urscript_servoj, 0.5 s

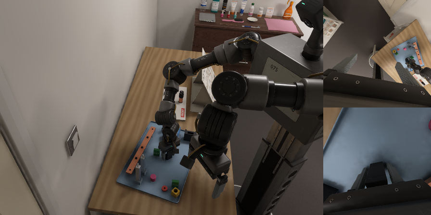R joints 53 36 -98 83 -55 -25 -145, 428 -289 801, 0 0 -100, 99 11 0, 54. L joints 127 9 -128 70 -74 45 145, 608 177 1339, 0 0 -100, 0 -100 0, 110. Torso joints 925. Base. Camera 929 482 1952, -37 -65 -66, -89 46 5
servoj([0.9269, 0.6347, -1.7141, 1.4561, -0.9619, -0.4430, -2.5351]) # right
rq_move(130) # right
servoj([2.2221, 0.1505, -2.2307, 1.2292, -1.2987, 0.7811, 2.5376]) # left
rq_move(0) # left
set_torso([0.925])
set_base([0.000, 0.000, 0.0000])

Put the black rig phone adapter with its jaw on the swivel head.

servoj([0.9266, 0.6342, -1.7141, 1.4540, -0.9596, -0.4429, -2.5372]) # right
rq_move(194) # right
